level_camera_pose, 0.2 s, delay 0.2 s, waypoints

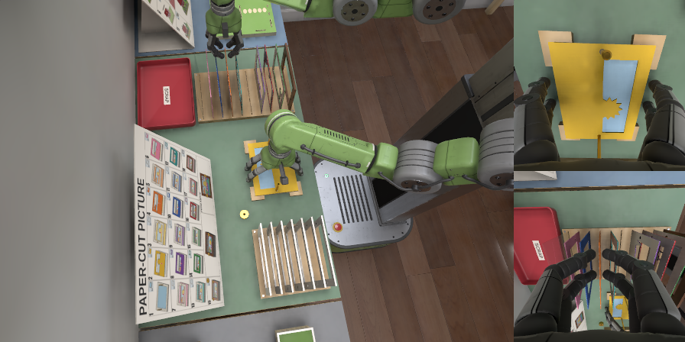R -55 778 664, 0 100 0, 99 0 14, 8, tips 18 -12 147, 18 12 147, -18 13 146, -18 -12 146. L 96 924 342, 0 100 -3, -99 -1 -14, 126, tips 18 79 144, 18 -79 144, -18 -78 144, -18 79 144. Base. Camera 941, 4 94 34, 100 -5 0
R486695416500600500599500514008t500500500i500500500m500500500r500500500 L524731335500600497401499486126t500500500i500500500m500500500r500500500 B500500500

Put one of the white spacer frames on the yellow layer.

R486695416500600500599500514009r500500499 L524730335500600498401500486126t500499501i500503501m500501500r500499501
